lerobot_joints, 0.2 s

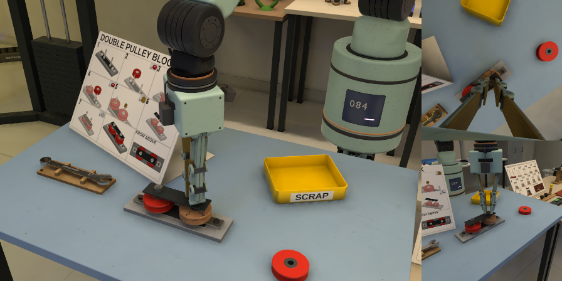R joints 16 50 82 0 48 30, 899 -250 90, 0 0 -100, 72 70 0, 16. Torso joints 152. Camera 1529 75 635, -78 -36 -52, -42 91 0
{"j1.pos": 16.1, "j2.pos": 50.1, "j3.pos": 82.4, "j4.pos": 0.1, "j5.pos": 47.6, "j6.pos": 29.6, "grip.pos": 9, "t1.pos": 152.1}

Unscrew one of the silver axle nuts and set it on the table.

{"j1.pos": 16.1, "j2.pos": 50.1, "j3.pos": 82.4, "j4.pos": 0.0, "j5.pos": 47.6, "j6.pos": 9.2, "grip.pos": 6, "t1.pos": 152.1}
